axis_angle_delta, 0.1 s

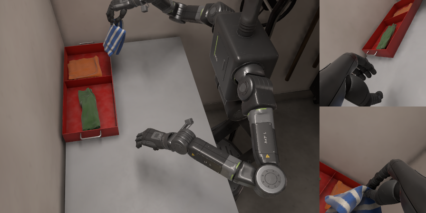R 498 -349 330, 42 -1 -91, 91 -3 42, 0, tips 14 37 125, 21 50 126, 9 52 126, -12 47 122, -28 49 109. L 403 242 154, 21 -15 -97, -76 60 -26, 40, tips 15 -19 124, 21 -74 125, 4 -74 126, -12 -75 122, -28 -77 109. Base. Camera 462 894 1234, -9 -61 -79, -99 15 0

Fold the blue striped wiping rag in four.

right position: -0.1 0.1 0.1; rotation: -0.49 -0.87 -0.08 0.1; thumb: 0.7 4.5 -2.6; index: -0.3 -2.5 -1.2; middle: -0.4 -1.3 -0.7; ring: 0.0 0.0 0.0; little: 0.0 0.0 0.0
left position: -0.1 0.1 0.0; gripper: 4.0; thumb: 0.0 0.0 0.0; middle: 0.0 0.0 0.0; ring: 0.0 0.0 0.0; little: 0.0 0.0 0.0
